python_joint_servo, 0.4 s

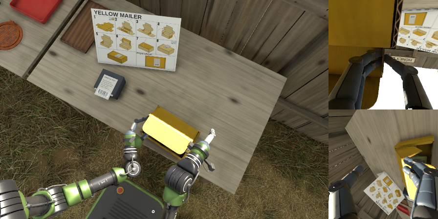R joints -16 -5 127 -31 -53 -142, 569 -145 1123, 59 3 -81, -79 27 -56, 90, tips 0 -54 146, 12 53 146, -12 53 147. L joints -34 -9 79 -102 -71 21, 552 108 983, 99 -9 5, 9 99 6, 0, tips 0 7 145, 12 -7 146, -12 -7 147. Torso joints 749. Base. Camera 347 -94 2179, 23 13 -96, 51 -86 0
right.servo_j([-0.285, -0.088, 2.223, -0.537, -0.929, -2.486])
right.gripper.move(0.090)
right.move_thumb(0.000, -0.054, 0.146)
right.move_index(0.012, 0.053, 0.146)
right.move_middle(-0.012, 0.053, 0.147)
left.servo_j([-0.588, -0.149, 1.386, -1.780, -1.246, 0.371])
left.gripper.move(0.000)
left.move_thumb(0.000, 0.007, 0.145)
left.move_index(0.012, -0.007, 0.146)
left.move_middle(-0.012, -0.007, 0.147)
torso.move(0.749)
base.move(0.000, 0.000, 0.000)

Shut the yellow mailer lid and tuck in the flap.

right.servo_j([-0.232, 0.427, 1.771, 0.070, -1.698, -2.659])
right.move_thumb(0.000, -0.055, 0.145)
left.servo_j([-0.588, -0.149, 1.384, -1.781, -1.248, 0.372])
left.move_thumb(0.000, -0.014, 0.133)
left.move_index(0.012, 0.014, 0.135)
left.move_middle(-0.012, 0.012, 0.137)
